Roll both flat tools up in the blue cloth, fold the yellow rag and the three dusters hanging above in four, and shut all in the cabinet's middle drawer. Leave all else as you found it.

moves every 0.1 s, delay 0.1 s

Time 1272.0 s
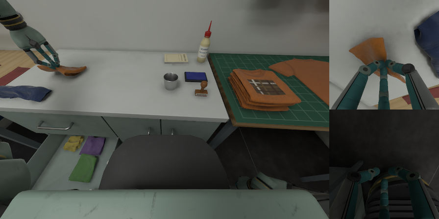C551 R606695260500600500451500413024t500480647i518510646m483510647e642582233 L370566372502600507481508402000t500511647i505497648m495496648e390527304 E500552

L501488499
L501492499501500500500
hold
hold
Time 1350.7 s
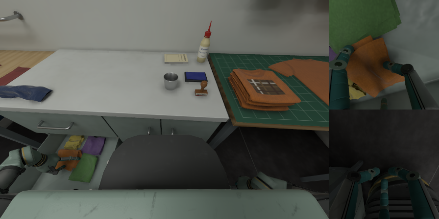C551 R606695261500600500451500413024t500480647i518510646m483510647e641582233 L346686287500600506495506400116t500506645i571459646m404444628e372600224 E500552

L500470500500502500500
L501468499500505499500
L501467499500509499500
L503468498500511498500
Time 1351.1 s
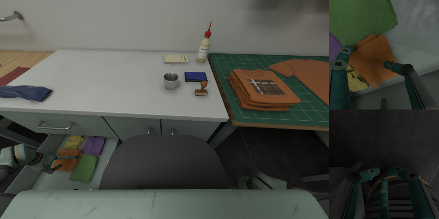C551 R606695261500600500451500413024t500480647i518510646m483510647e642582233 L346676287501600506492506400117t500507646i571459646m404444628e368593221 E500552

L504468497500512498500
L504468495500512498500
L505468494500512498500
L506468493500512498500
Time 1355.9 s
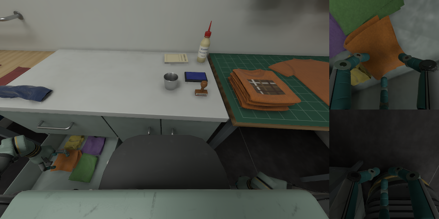C551 R606695261500600500451500413024t500480647i518510646m483510647e642582233 L339678294500600503495503400075t500545646i539477647m460477647e367594233 E500552

L500511499
L500511499
L500511500
L501511500
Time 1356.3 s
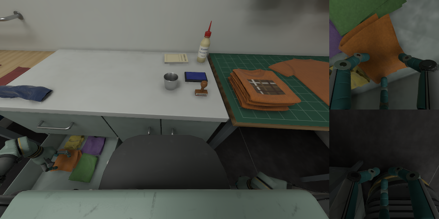C551 R606695261500600500451500413024t500480647i518510646m483510647e642582233 L339682294500600503495503400075t500545646i539477647m460477647e369597235 E500552

L500510500
L500507500
L500504499
L500502499
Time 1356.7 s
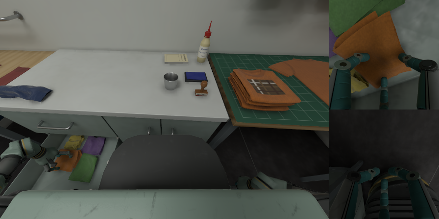C551 R606695261500600500451500413024t500480647i518510646m483510647e642582233 L339685295500600503495503400075t500545646i539477647m460477647e370599236 E500552

hold
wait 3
L500500500m501501500
L500501500499499500500t500501501
hold
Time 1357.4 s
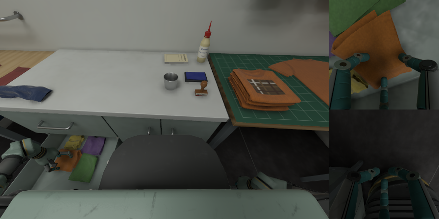C551 R606695261500600500451500413024t500480647i518510646m483510647e641582233 L339686295500600503495503400075t500545646i539477647m461477646e370599236 E500552

hold
hold
Lt500489500
Lt500493502
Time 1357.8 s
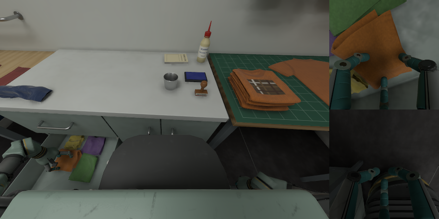C551 R606695261500600500451500413024t500480647i518510646m483510647e641582233 L339686295500600502495502400074t500543647i539477647m461477646e370599237 E500552

Lt500493502
Lt500493502
Lt500491501
L501503499t500489500
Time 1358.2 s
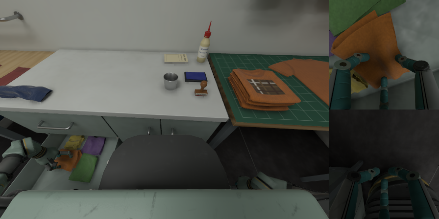C551 R606695261500600500451500413024t500480647i518510646m483510647e641582233 L339685295500600501495501400067t500534649i539477647m461477646e370599237 E500552

Lt500488499
Lt500488498
Lt500489498
hold
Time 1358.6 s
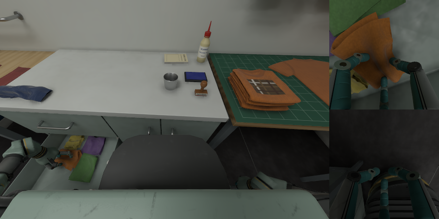C551 R606695261500600500451500413024t500480647i518510646m483510647e641582233 L339686295500600501495501400057t500519647i539477647m461478646e370599237 E500552

hold
hold
L501501499503500499500
L501500498507501499500
L501500497511501499500
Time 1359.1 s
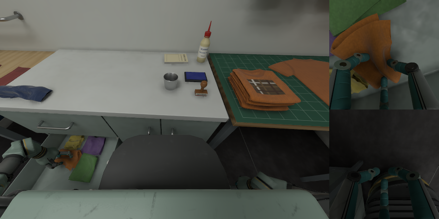C551 R606695261500600500451500413024t500480647i518510646m483510647e641582233 L339686295500600503495503400055t500516647i539477647m461478646e370599236 E500552

L500499497514500499500
L500499497516500499500
L500498497517500499500
L500498496517500499500
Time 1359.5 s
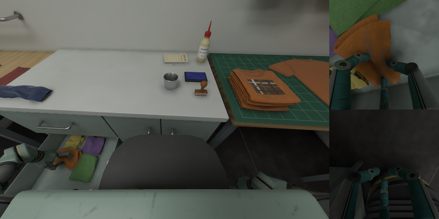C551 R606695261500600500451500413024t500480647i518510646m483510647e641582233 L339685294501598518495518402054t500514646i539477647m461478646e372601227 E500552

L500498495516500499500
L499499495514500499500
L499499496512500500500
L499499497508500500500
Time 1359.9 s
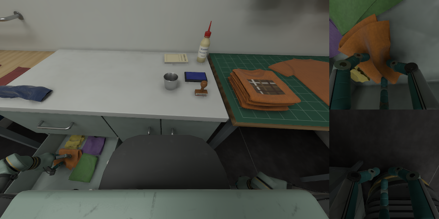C551 R606695261500600500451500413024t500480647i518510646m483510647e641582233 L339685294502594534495534406054t500514646i539477647m461478646e376604219 E500552

hold
hold
hold
L500499497501500500500
